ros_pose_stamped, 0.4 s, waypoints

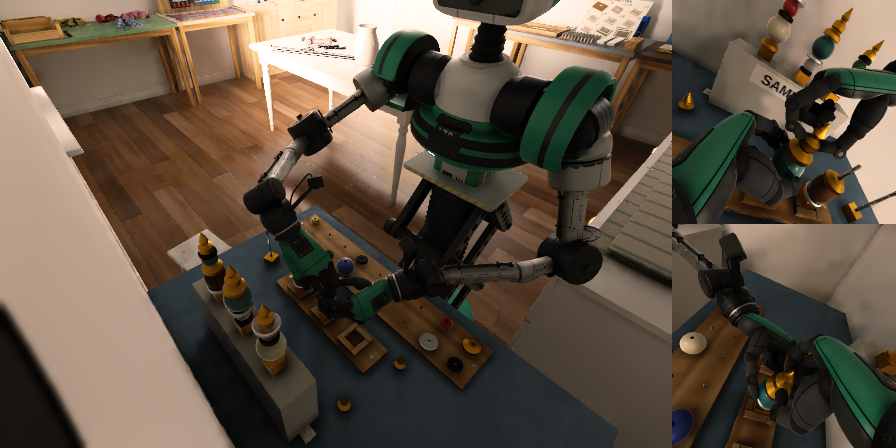R 496 15 133, -26 6 -96, 12 99 3, 10, tips 17 28 106, 18 64 107, 6 43 72, -10 40 64, -21 39 58. L 496 19 95, 31 -89 -33, -94 -33 1, 38, tips 15 -16 124, 23 -70 126, 6 -69 125, -10 -43 56, -22 -42 51. Base. Camera 797 381 702, -50 -56 -66, -75 66 1
right_pose: {position: {x: 0.4958, y: 0.0155, z: 0.1327}, orientation: {x: -0.055, y: -0.990, z: -0.024, w: 0.130}}
right_gripper: {position: 0.0103}
right_thumb: {thumb_x: 0.0171, thumb_y: 0.0282, thumb_z: 0.1059}
right_index: {index_x: 0.0180, index_y: 0.0636, index_z: 0.1074}
right_middle: {middle_x: 0.0063, middle_y: 0.0433, middle_z: 0.0718}
right_ring: {ring_x: -0.0098, ring_y: 0.0402, ring_z: 0.0638}
right_little: {little_x: -0.0211, little_y: 0.0393, little_z: 0.0576}
left_pose: {position: {x: 0.4961, y: 0.0192, z: 0.0951}, orientation: {x: 0.668, y: -0.470, z: 0.468, w: 0.338}}
left_gripper: {position: 0.0381}
left_thumb: {thumb_x: 0.0148, thumb_y: -0.0165, thumb_z: 0.1243}
left_index: {index_x: 0.0233, index_y: -0.0699, index_z: 0.1256}
left_middle: {middle_x: 0.0060, middle_y: -0.0693, middle_z: 0.1251}
left_ring: {ring_x: -0.0098, ring_y: -0.0430, ring_z: 0.0560}
left_little: {little_x: -0.0218, little_y: -0.0417, little_z: 0.0509}
base: {forward: 0.0000, left: 0.0000, turn_left: 0.000}

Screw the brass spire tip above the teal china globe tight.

right_pose: {position: {x: 0.4947, y: 0.0155, z: 0.1329}, orientation: {x: -0.446, y: -0.885, z: -0.072, w: 0.112}}
right_gripper: {position: 0.0000}
right_thumb: {thumb_x: 0.0182, thumb_y: 0.0403, thumb_z: 0.1010}
right_index: {index_x: 0.0200, index_y: 0.0506, index_z: 0.1014}
right_middle: {middle_x: 0.0065, middle_y: 0.0433, middle_z: 0.0671}
right_ring: {ring_x: -0.0098, ring_y: 0.0400, ring_z: 0.0596}
right_little: {little_x: -0.0200, little_y: 0.0397, little_z: 0.0549}
left_pose: {position: {x: 0.4957, y: 0.0188, z: 0.0957}, orientation: {x: 0.669, y: -0.465, z: 0.473, w: 0.335}}
left_gripper: {position: 0.0240}
left_thumb: {thumb_x: 0.0180, thumb_y: -0.0484, thumb_z: 0.1164}
left_index: {index_x: 0.0211, index_y: -0.0519, index_z: 0.1205}
left_middle: {middle_x: 0.0058, middle_y: -0.0554, middle_z: 0.1197}
left_ring: {ring_x: -0.0099, ring_y: -0.0432, ring_z: 0.0559}
left_little: {little_x: -0.0211, little_y: -0.0409, little_z: 0.0516}
base: {forward: 0.0001, left: 0.0000, turn_left: 0.000}
